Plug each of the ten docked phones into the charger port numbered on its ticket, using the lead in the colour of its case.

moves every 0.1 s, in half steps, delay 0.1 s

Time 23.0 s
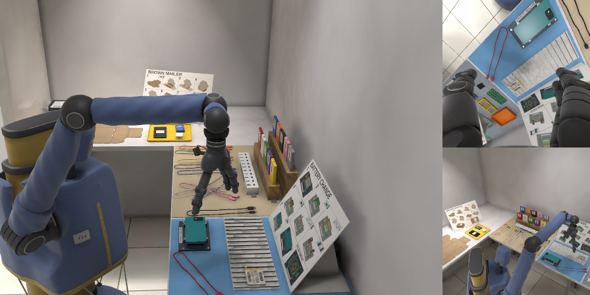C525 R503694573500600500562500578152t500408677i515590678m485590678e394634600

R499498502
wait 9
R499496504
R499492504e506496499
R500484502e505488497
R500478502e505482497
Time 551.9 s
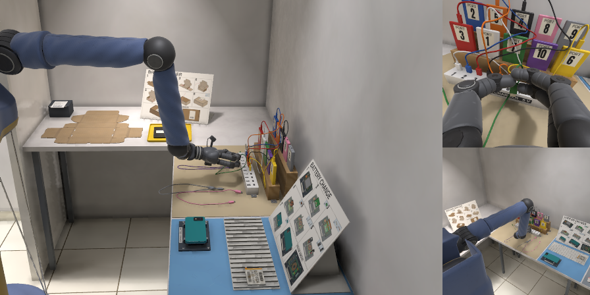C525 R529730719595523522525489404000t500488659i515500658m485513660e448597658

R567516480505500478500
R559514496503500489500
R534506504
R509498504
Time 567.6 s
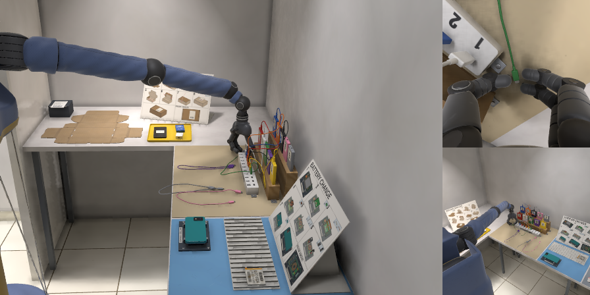C525 R535754786502600498428503570017t500480659i515519660m485519660e429637741

R490502494e496518499
R490500494e499510496
R490492492e494518501
Re491526504
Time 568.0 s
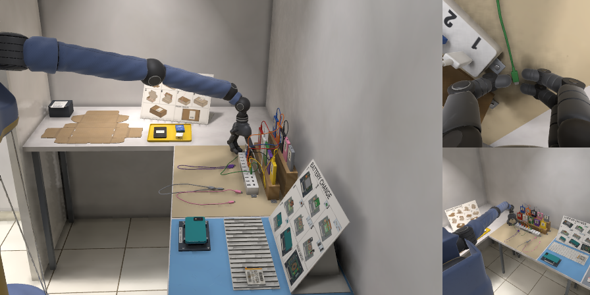C525 R535755786502600497428503569016t500480659i515518660m485518660e429637741

hold
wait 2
R490492494
hold
R485494496500492498500
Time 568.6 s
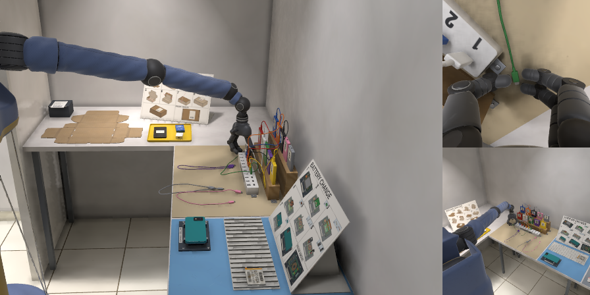C525 R535755786502600498428503569016t500480659i515519660m485518660e429638741

R471494499501478498500
R463492499502468500500
R460494497500466500500
R461496499500464500500e511488477
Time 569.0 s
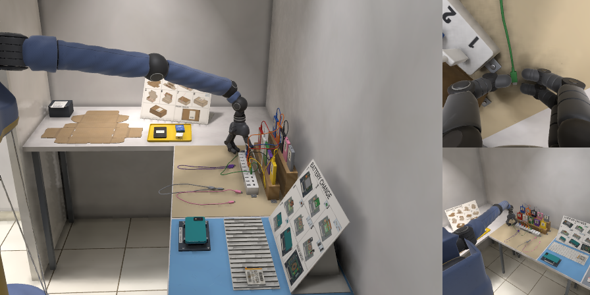C525 R532755787503600498419504558016t500480659i515518660m485518660e434629735

R461494501500464500500e510494483
R463494501500468502500
R464494505500474502500
R478494501500484500500e495514503
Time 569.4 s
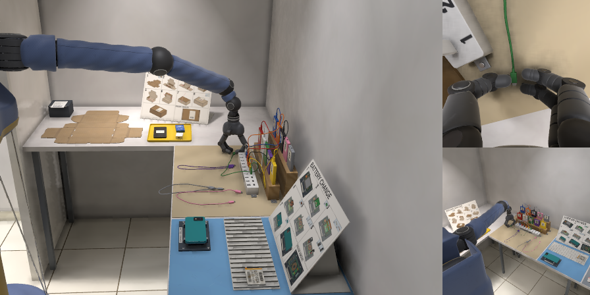C525 R525755788504600499406504535016t500480659i515518660m485518660e439621726

R493496498500492500500e488530519
R502498491
hold
hold
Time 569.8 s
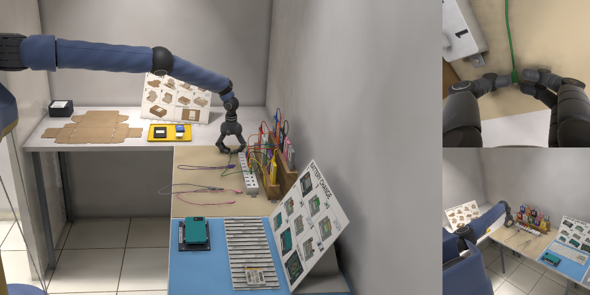C525 R523755788504600499404504527016t500480659i515519660m485518660e440621724

hold
hold
R495494497
R495492495
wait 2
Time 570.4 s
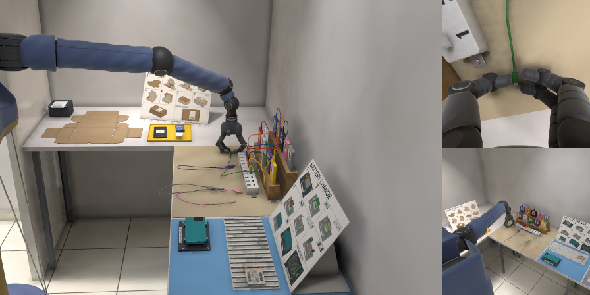C525 R523755788504600499404504527016t500480659i515519660m485518660e440620723

Rt500501500
R495494489500496502500
R495494479501488504500
R495494472501482504500
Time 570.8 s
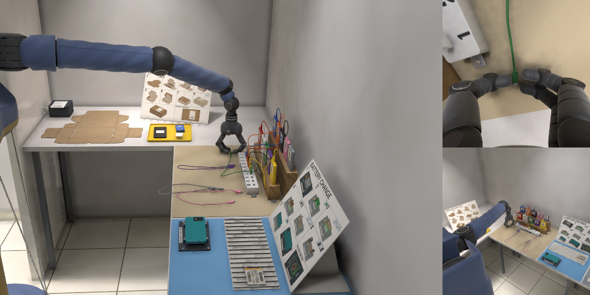C525 R523754787503600499404503526016t500480659i515519660m485518660e440620723

R493496471501480504500
R492498477501486504500
R495500487500494502500
R495500495
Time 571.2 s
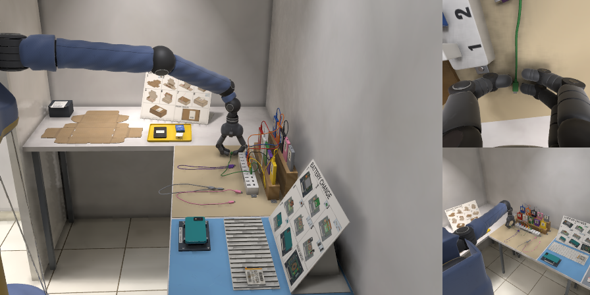C525 R522755782500600500401500514015t500481659i515519660m485518660e442619719

R496500499
hold
hold
Rt500504500i500495500m500495500
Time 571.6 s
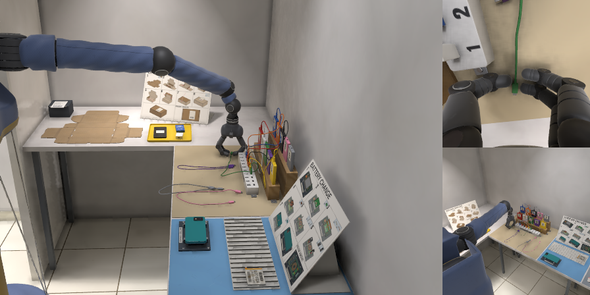C525 R522755782500600500401500513015t500481658i515519660m485518660e442619719

hold
Rt500504500i500495500m500495500
Rt500503500i500495500m500495500
R497498497t500503500i500495500m500495500
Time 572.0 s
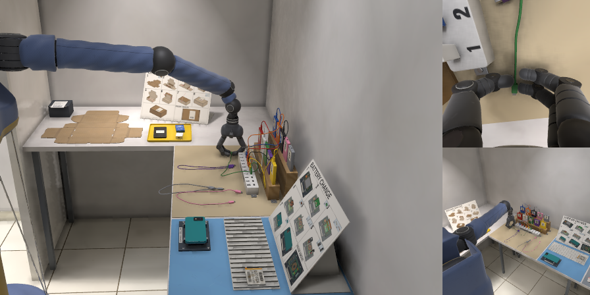C525 R522755782500600500401500513006t500485658i515513660m485513660e442619719

Rt500503500i500495500m500495500
Rt500499500i500499500m500499500
Rt500502499i500499499m500498499
Rt500503498i500498499m500497498
Rm500497499
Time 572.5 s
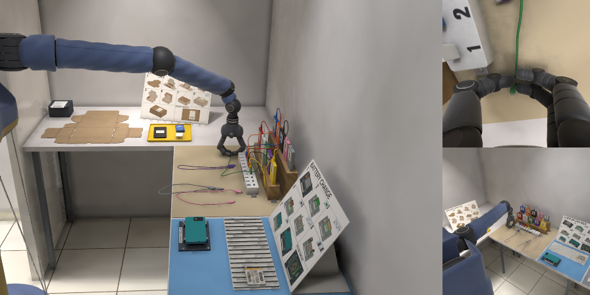C525 R522755782500600500401500513001t500486658i515509660m485511660e442619719

R495496497
hold
hold
R495486497
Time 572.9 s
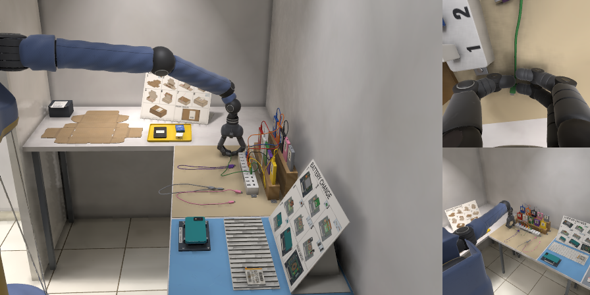C525 R522756782500600500401500513000t500487658i515508659m485510660e442619719

R495474497
R497462495
R497454495500498498500m500497499
R496442493502486489500
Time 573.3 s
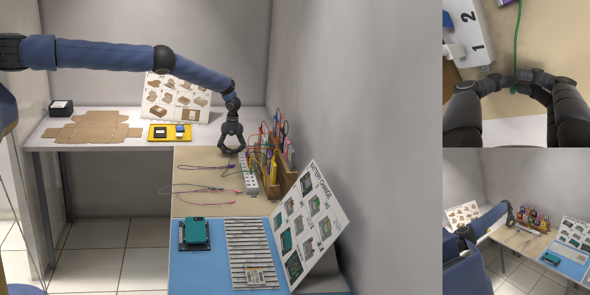C525 R522751782500600500401500513000t500487658i515508659m485510660e443617717

R495434487504472481500e520478415
R500432473504462472500
R506436457500454465500
R507440453499448461500t500503499
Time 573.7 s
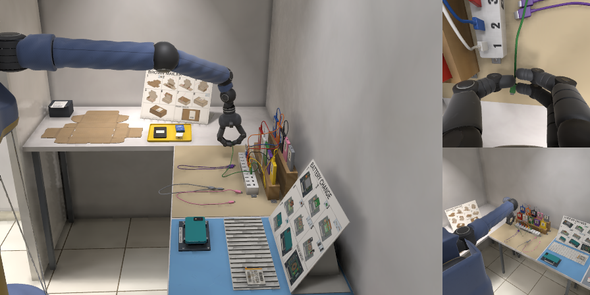C525 R523739779514599503401514494000t500487658i515508659m485510660e448609696

R509446444493444456500t500504498i500499499m500496498
R513452435490440449500i500498499
R514456431482440445500t500505498m500495498
R514458431478442442500i500498499
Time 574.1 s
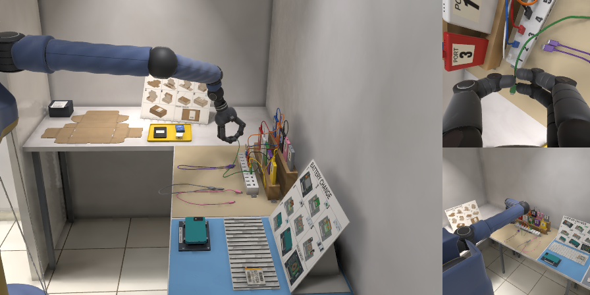C525 R527727768542590511422543455000t500487658i515507659m485510660e449608664

R514462437474446443500t500506497i500497499m500494497
R516464440470452445500m500493497
R517468444468460446500t500507496i500497498e484486436
R518470448469464448500e488478451
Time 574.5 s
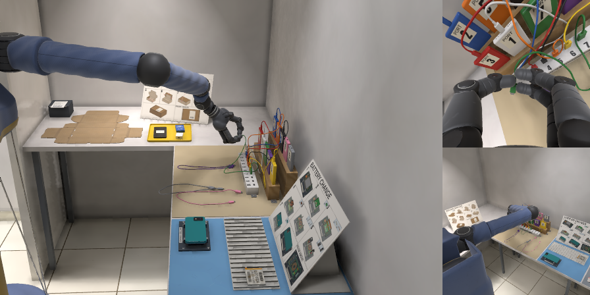C525 R531719756567572518463554425000t500488659i515506659m485511661e445607640

R519472450469470450500e489472472
R519472452470476454500i500497499m500492496e496468491
R520474454471480456500e502474510
R520474456471480458500
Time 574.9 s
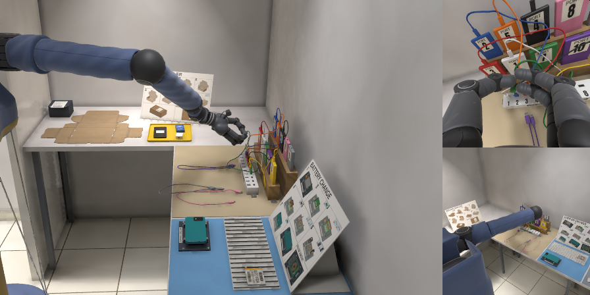C525 R537711744586545523505538407000t500488659i515506658m485511661e442602632

R524474455469484456500
R531472451466488455500
R538474452466490455500
R556482460472492461500
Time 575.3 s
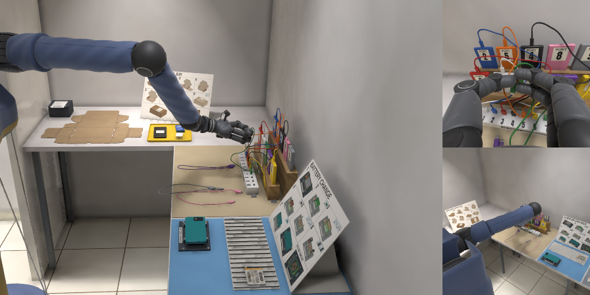C525 R542705736593526525522514404000t500488659i515505659m485510661e443596636

R572494476481494472500
R570504491490498484500
R554508501496500493500
R528504504
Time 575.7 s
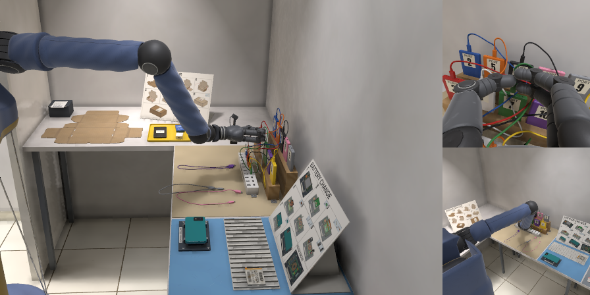C525 R557702729596508527528490404000t500488659i515505659m485510661e446598646

hold
hold
Rt500504498i500499500m500494498
Ri500501500m500495498
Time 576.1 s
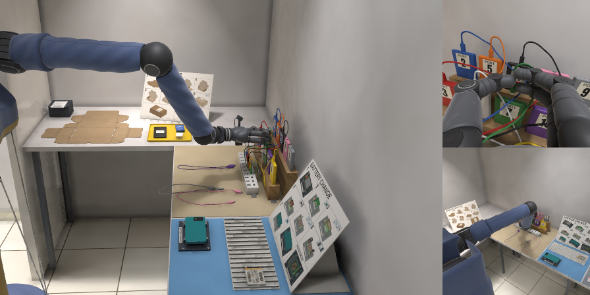C525 R561703730596506527527490404000t500488659i515505659m485510661e446600648

R500500500
R500502502
Ri500499500
hold
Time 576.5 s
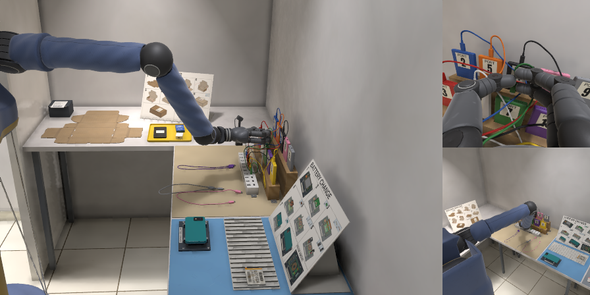C525 R562704730596507527527490404000t500488659i515507659m485510661e447600649

hold
R505502503
R514508507
R513512501
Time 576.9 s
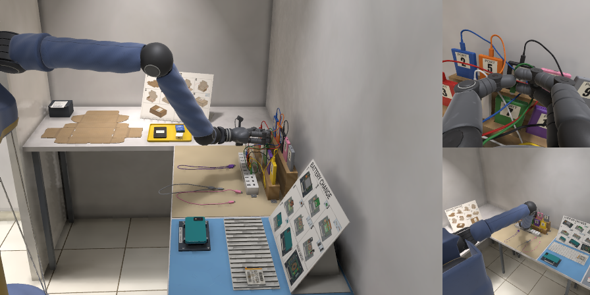C525 R562704731596507527527490404000t500488659i515506659m485510661e447601650

R506514490
R501508479
R498498474
R499494469
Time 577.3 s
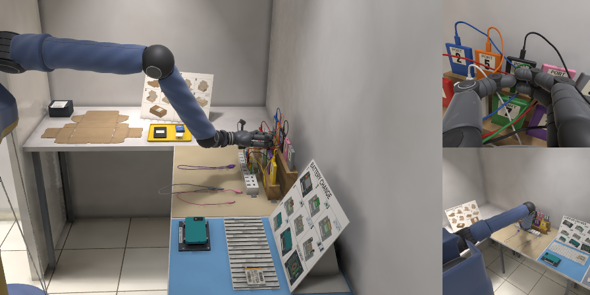C525 R565708730596506527527490404000t500488659i515506659m485510661e447603652

R499496469e500508498
R499496469
R499492471
R495486481
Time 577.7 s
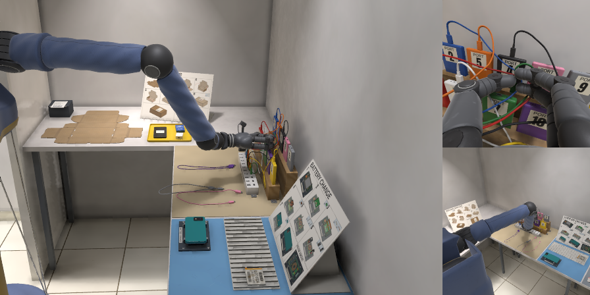C525 R565708724596506527527490404000t500488659i515506659m485510661e447602650

R493476496
R490480509
R488488519
R488492526
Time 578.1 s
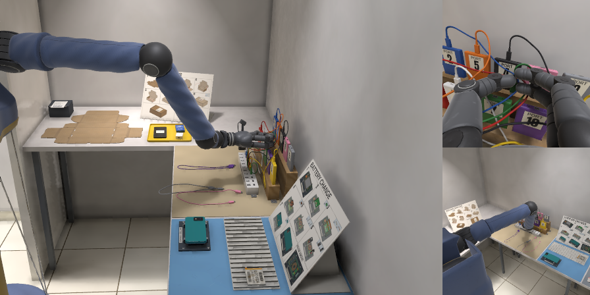C525 R564705722596507527527490404000t500488659i515506659m485510661e446600647

R488494528
R488494526
R487494524
R491494513
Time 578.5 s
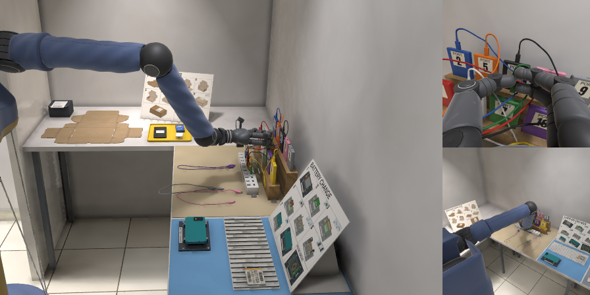C525 R562704728596507527527490404000t500488659i515506659m485510661e446600648

hold
R498496499
hold
hold
hold
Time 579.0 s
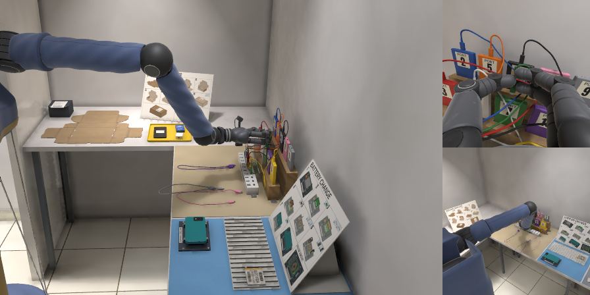C525 R561704730596507527527490404000t500488659i515506659m485510661e447601649

R497494497
R497492497
hold
R495496497
hold
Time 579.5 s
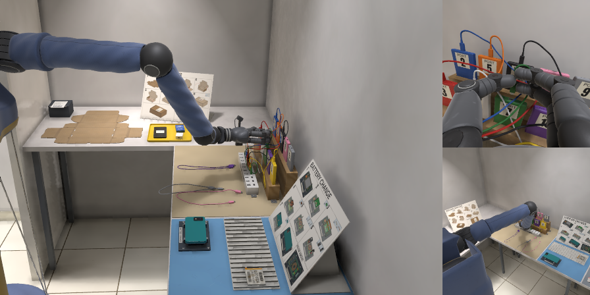C525 R561704730596507527527490404000t500488659i515506659m485510661e446600649

hold
R488500509
R480504517
R477514516
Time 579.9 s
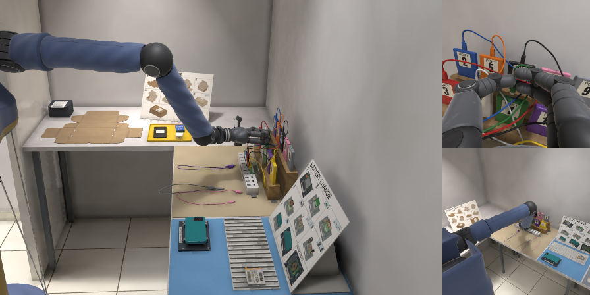C525 R560704731596507527528490404000t500488659i515506659m485510661e447600649

R483518508
R490518494
R495512479
R496504468
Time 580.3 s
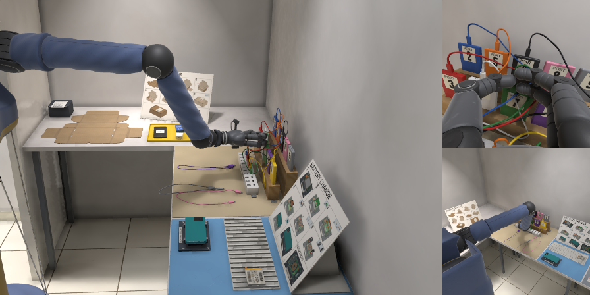C525 R558709732596507527527490404000t500488659i515506659m485510661e447603652

R495498464
R495498464
R495498464
R494498466
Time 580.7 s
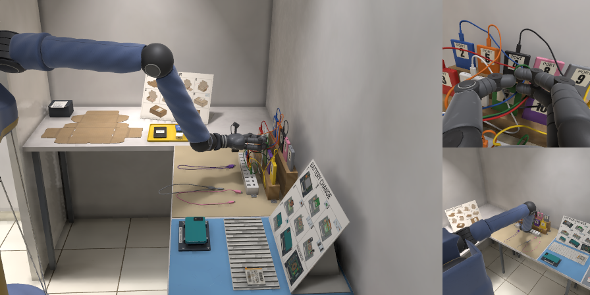C525 R557710725596507527527490404000t500488659i515506659m485510661e447601651

R494500466
R494508475
R493514487
R494510508
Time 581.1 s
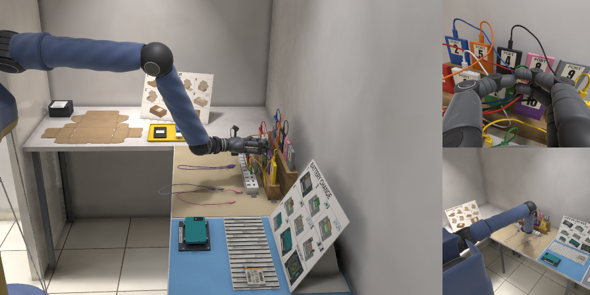C525 R557711719596507527528490404000t500488659i515506659m485510661e447600650

R495498522
R495482522
R497468513
R500462508
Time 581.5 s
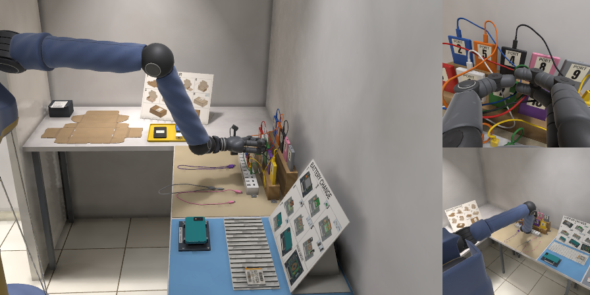C525 R556711723596507527527490404000t500488659i515506659m485510661e447601651

R501464506
R508474515
R515484521
R518490524
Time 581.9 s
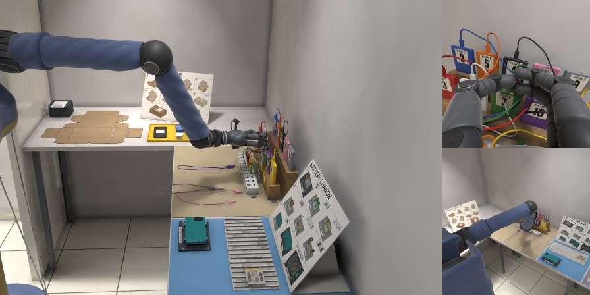C525 R558705726596507527527490404000t500488659i515506659m485510661e446598648

R518490522
R508492515
hold
R497494497
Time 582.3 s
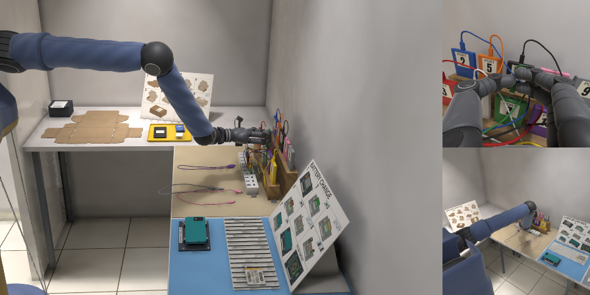C525 R561704730596507527527490404000t500488659i515506659m485510661e447600650

hold
hold
hold
R496500499498502499500
R494504499493508496500
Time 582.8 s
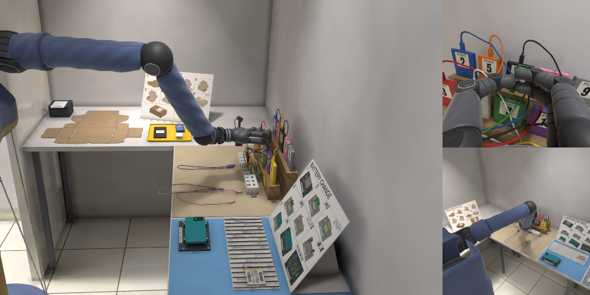C525 R561704730596507527527490404000t500488659i515506659m485510661e447600650

R492506502490512494500
R492506502493512496500
R496504501497508497500
R498504499
